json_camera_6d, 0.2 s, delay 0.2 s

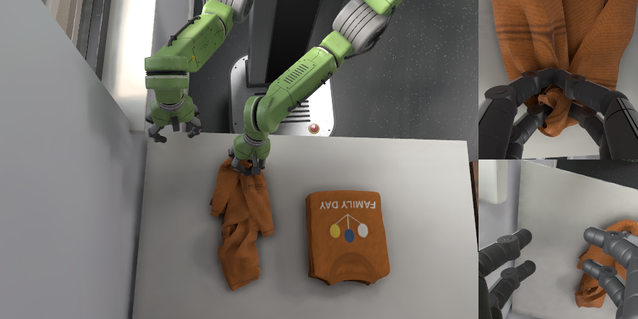R -154 -72 1044, -7 36 93, 97 -18 14, 50, tips 18 -33 146, 18 33 146, -18 33 146, -18 -33 146. L 16 18 1196, -15 48 86, -99 -1 -16, 0, tips 18 2 146, 18 -7 148, -18 -5 147, -18 12 146. Base. Camera 1203, 0 -25 -97
{"right": {"position": [-0.154, -0.072, 1.044], "rotation": [-0.223, -0.916, 0.333, 0.972, -0.185, 0.143], "gripper": 0.050, "thumb": [0.018, -0.033, 0.146], "index": [0.018, 0.033, 0.146], "middle": [-0.018, 0.033, 0.146], "ring": [-0.018, -0.033, 0.146]}, "left": {"position": [0.016, 0.018, 1.196], "rotation": [0.067, 0.877, -0.476, -0.987, -0.012, -0.162], "gripper": 0.000, "thumb": [0.018, 0.002, 0.146], "index": [0.018, -0.007, 0.148], "middle": [-0.018, -0.005, 0.147], "ring": [-0.018, 0.012, 0.146]}, "base": [0.000, 0.000, 0.000]}

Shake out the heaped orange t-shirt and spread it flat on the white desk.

{"right": {"position": [-0.154, -0.072, 1.044], "rotation": [-0.223, -0.916, 0.333, 0.972, -0.185, 0.143], "gripper": 0.050, "thumb": [0.018, -0.033, 0.146], "index": [0.018, 0.033, 0.146], "middle": [-0.018, 0.033, 0.146], "ring": [-0.018, -0.033, 0.146]}, "left": {"position": [0.015, 0.002, 1.207], "rotation": [0.064, 0.892, -0.447, -0.988, -0.005, -0.152], "gripper": 0.000, "thumb": [0.019, -0.021, 0.131], "index": [0.018, 0.029, 0.123], "middle": [-0.018, 0.028, 0.125], "ring": [-0.018, -0.021, 0.127]}, "base": [0.000, 0.000, 0.000]}
